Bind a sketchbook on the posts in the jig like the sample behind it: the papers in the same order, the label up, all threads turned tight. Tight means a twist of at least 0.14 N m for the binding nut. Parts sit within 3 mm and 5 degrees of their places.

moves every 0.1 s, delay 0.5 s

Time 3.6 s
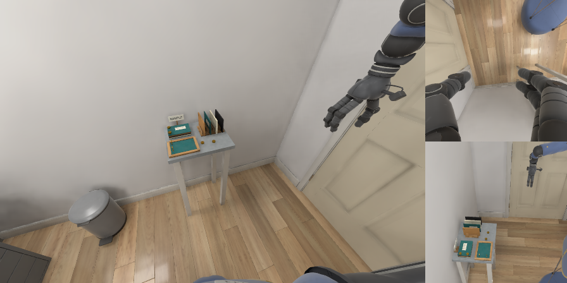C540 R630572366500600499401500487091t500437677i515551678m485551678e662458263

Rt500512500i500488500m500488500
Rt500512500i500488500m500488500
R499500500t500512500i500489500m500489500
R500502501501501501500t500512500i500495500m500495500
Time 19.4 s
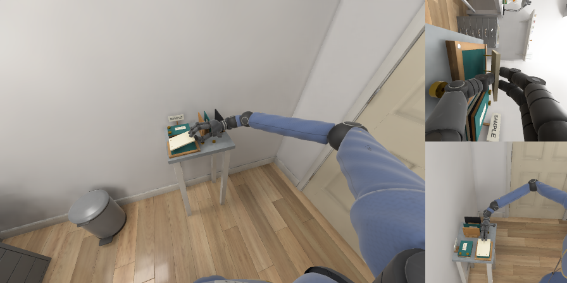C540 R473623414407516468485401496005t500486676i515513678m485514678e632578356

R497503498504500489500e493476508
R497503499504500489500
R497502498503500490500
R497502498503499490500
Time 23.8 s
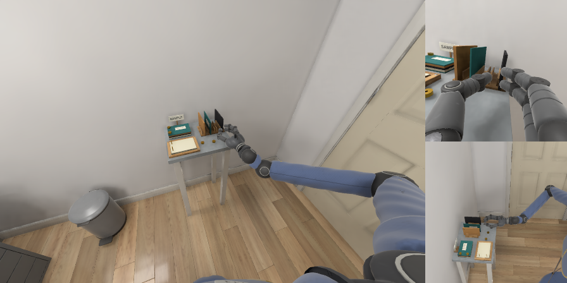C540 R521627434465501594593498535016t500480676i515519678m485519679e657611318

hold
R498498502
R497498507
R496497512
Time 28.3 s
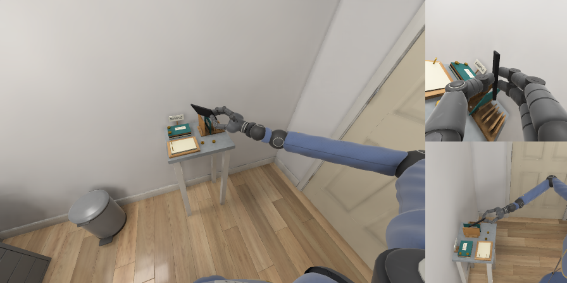C540 R502597425418500557545440566002t500487676i515512678m485511678e667583321

R480510493517481495500
R480512493517482496500
R480513494517482497500i500484493
R479514494518482498500
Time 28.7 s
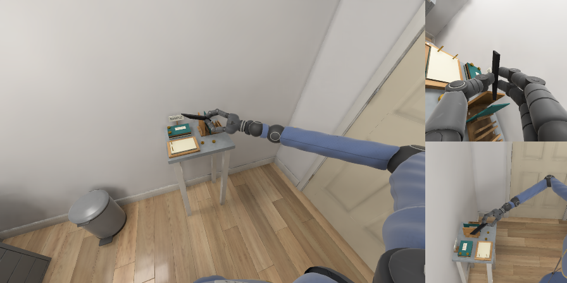C540 R493601420404501529516419556002t500487676i515512678m485511678e663582327

R479515495518482499500
R479516495518482500500e467494530
R479517495517481501500e463491532
R481514496515483501500
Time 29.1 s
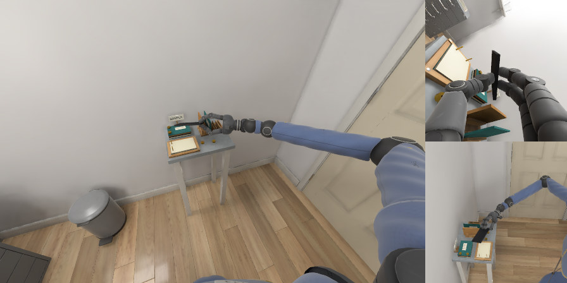C540 R486606417400502506501408538002t500487676i515512678m485511678e655581337

R485511497512488501500
R491506497508493500500
R496501498504496500500
R498498499501499500500
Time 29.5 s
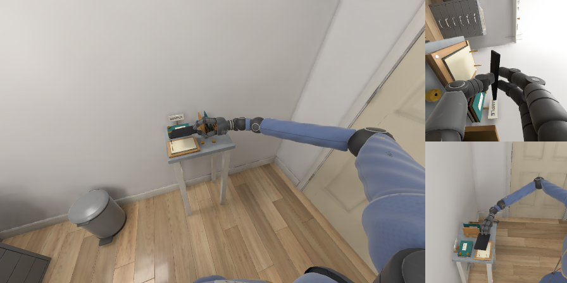C540 R477615414403503476494401508002t500487675i515512678m485511678e641578350

hold
R499499499i500483492
hold
hold
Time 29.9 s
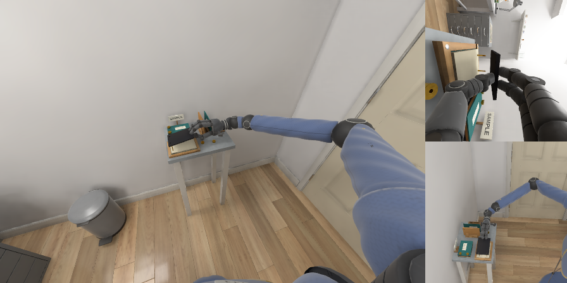C540 R474617414406505468495400498002t500487675i515512678m485511678e633576356

R500499499500500499500
R501501500501500497500
R501503500501499497500
R500505500501499497500
R500506500
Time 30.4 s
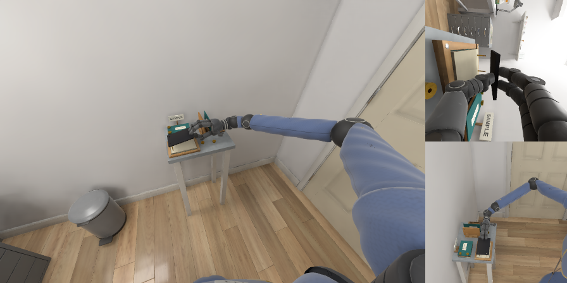C540 R474617414406506468495400498002t500487675i515512678m485511678e633576356

R500506499
R499505498
R498503499500500499500
R499501499
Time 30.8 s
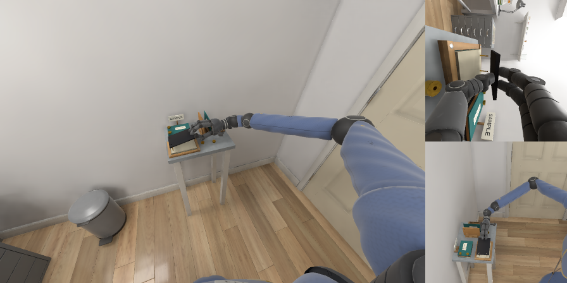C540 R474619414406510467491400497002t500487675i515512678m485511678e632573357

hold
hold
R499498499
Rt500514494i500487494m500487495
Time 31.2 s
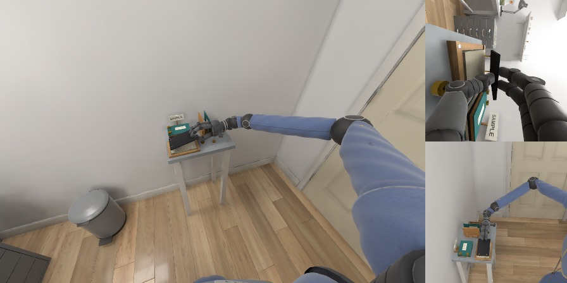C540 R474622414406511467490401497002t500487675i515512678m485512678e632573357

R498498499501500499500t500505498i500495498m500495498
R498498498501500498500t500499500i500501500m500501500
R496498498501500496500t500498500i500502500m500502500
R495498498502500494500t500497500i500503500m500503500
R495499498503500492500t500497500i500504500m500504500
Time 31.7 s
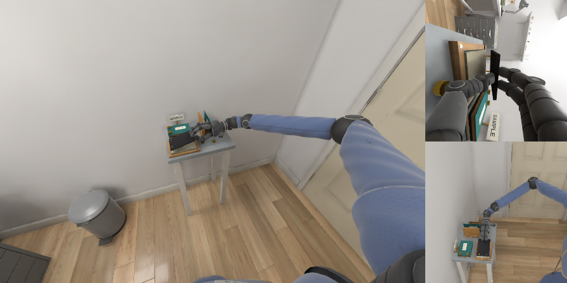C540 R474622414406511467489401497002t500487675i515512678m485512678e632573357

R497501498503500491500t500497500i500503500
R498501498504500490500
R498502498504500490500
R497502498504500489500e491473508
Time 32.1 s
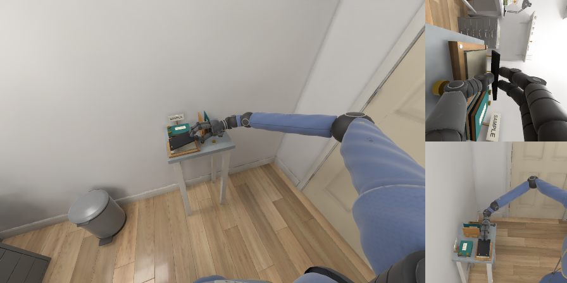C540 R473622414407518467483402495008t500484676i515515678m485515678e631569358

R497503498504500489500
R496502499504500489500t500500499
R497503498503500489500
R498502498503500490500
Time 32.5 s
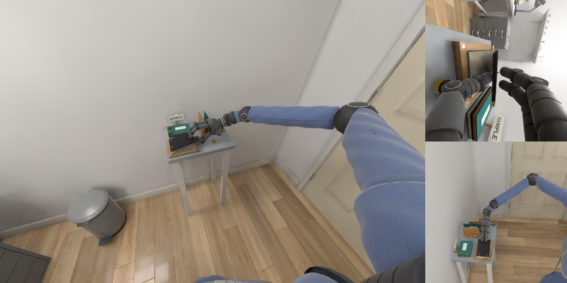C540 R472624413411532469469405490014t500481676i515517678m485517678e630559360

R499501499503499491500t500501500
R505500501502499493500
R510498503
R514497504t500501500e506493498
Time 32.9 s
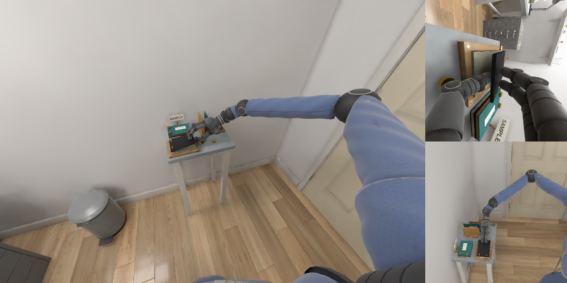C540 R472626413416546471457411486014t500481675i515517678m485517678e626549363

R515494505500501500500t500501500
R515490504499503500500
R514490502497506500500i500501500m500501500
R511489500493511502500t500499501
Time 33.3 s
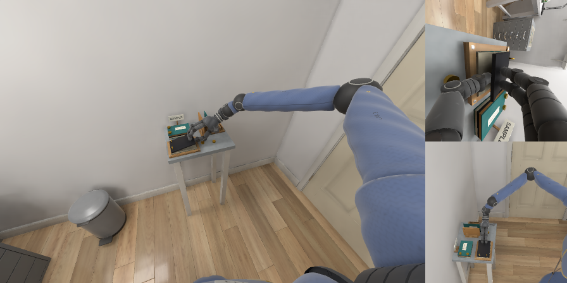C540 R474627414421554471449416483014t500481675i515517678m485517678e624543364

R508491497489516503500
R506492497488520503500t500499501
R505492496487521503500
R504492495487521504500t500499500e528521478
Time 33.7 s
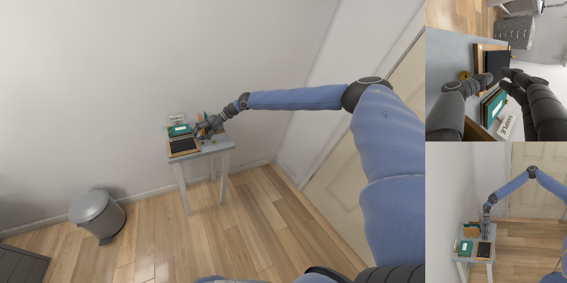C540 R481624416419553475448415489013t500482675i515518678m485518678e630542361

R504492496487521505500e526520479
R504493497488521506500e525520478
R504494497488520507500e521521480
R504495497488520507500e519520481
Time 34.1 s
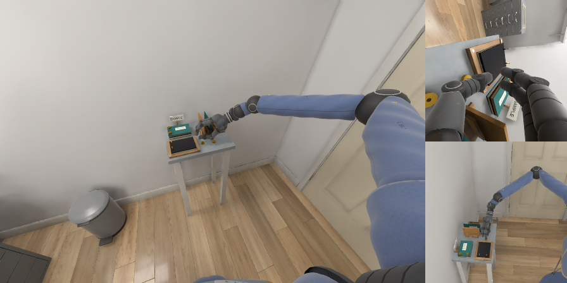C540 R484621415412546491453414520015t500481677i515518678m485518678e642551353

R503497498488520508500e517520482
R503498498488520509500
R503498499488520509500
R503499499489520510500
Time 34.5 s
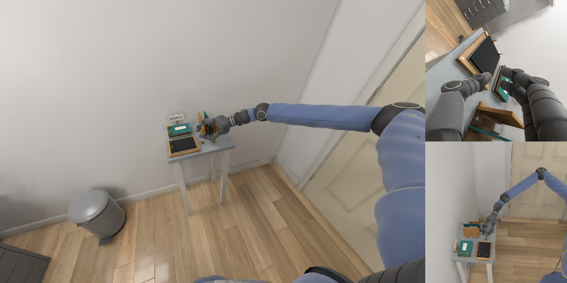C540 R485618415408538511471417548016t500480676i515518678m485518678e652559344

R502499499489520511500e507518489
R502500500490520512500
R502501500491520512500
R502503501491519513500
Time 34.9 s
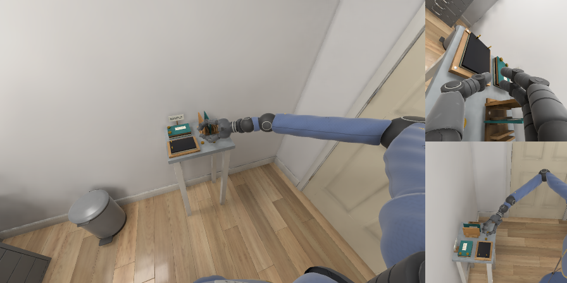C540 R487617416410532529495425566016t500480676i515518678m485518678e658566337

R501503501491519514500
R500504502492519514500e491528500
R500505503494519514500e487531502
R500506504495519515500e484537502
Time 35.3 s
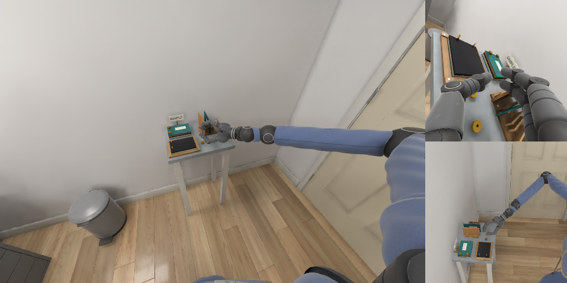C540 R489617417417524551527438574016t500480676i515518678m485518678e660574333

R499507503495519516500
R499508504496519517500
R499509505497518517500
R499510506498518517500e461554503
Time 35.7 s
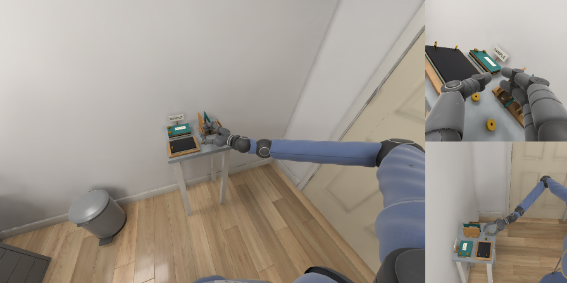C540 R490619419430516570558456569016t500480676i515518678m485518678e657585333

R499509506499519517500e455555503
R498509505499516514500e458549501
R498506503499512510500
hold
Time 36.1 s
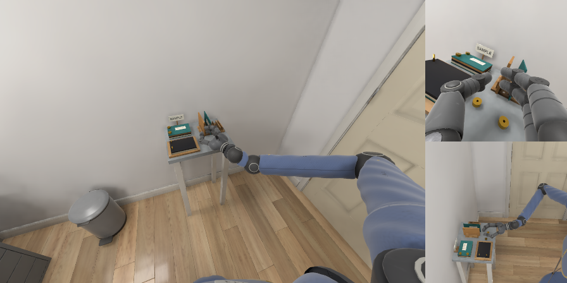C540 R491623421448507585583479552016t500480676i515518678m485518678e647604334

R498499500501503501500
hold
hold
hold
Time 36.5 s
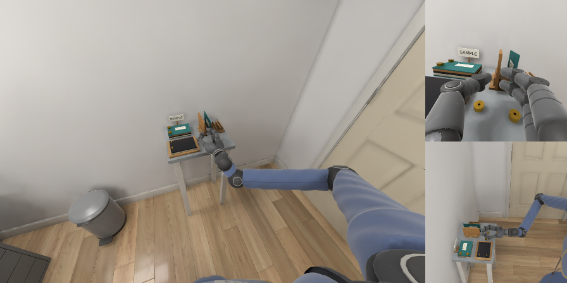C540 R492626424466502594594499534016t500480676i515518678m485518678e632623335

hold
hold
hold
hold
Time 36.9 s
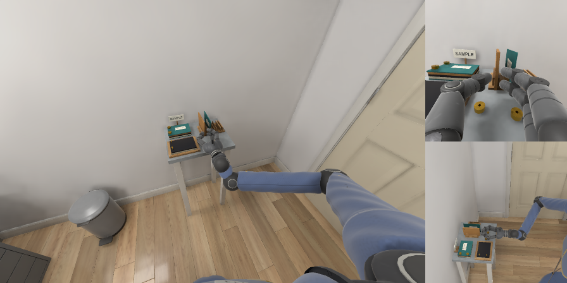C540 R492627425469501595595500531016t500480676i515518678m485518678e629625335

R498498502
R497499506
R496499511501499500500
R496499514
R496499513e500492506
R495499511
R496498508
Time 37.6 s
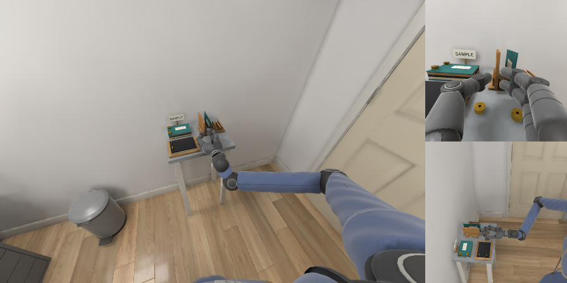C540 R491627426469501595595500531016t500480676i515518678m485518678e628625336

R497498505
hold
R499499500
hold
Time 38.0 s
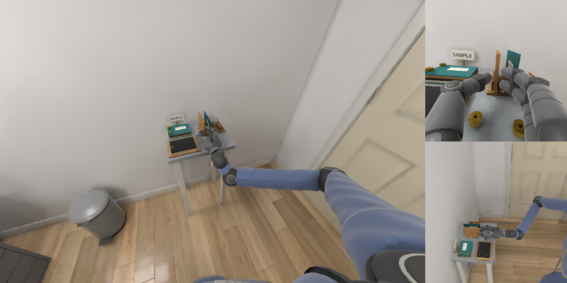C540 R490627431468500595595500532016t500480676i515518678m485518678e627623338

hold
hold
hold
R500499499m500500499
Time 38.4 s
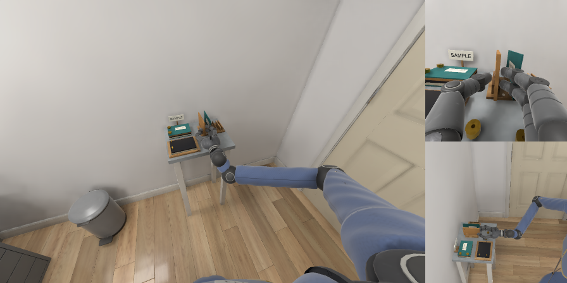C540 R489627434468500595595500532016t500480676i515518678m485518678e627623338

hold
Rm500501500
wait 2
Rt500505500i500495500m500495500
hold
Rt500505500i500495500m500495500
